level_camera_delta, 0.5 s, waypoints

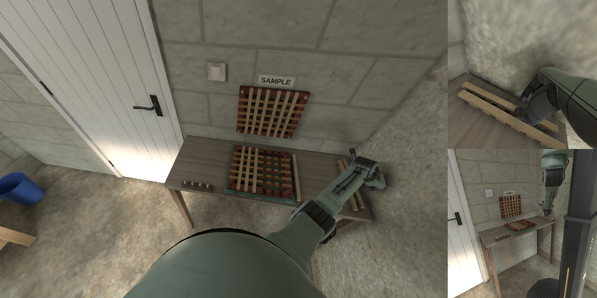R 671 743 427, 6 97 25, 99 -3 -14, 7, tips 19 38 148, 21 75 150, 8 52 89, -14 48 79. Base. Head 1 49. Camera 796, 0 76 65, 100 0 0

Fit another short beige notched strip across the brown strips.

R501526500499501499501t500499501i500500500m500500500r500500500 B500500500 E500501
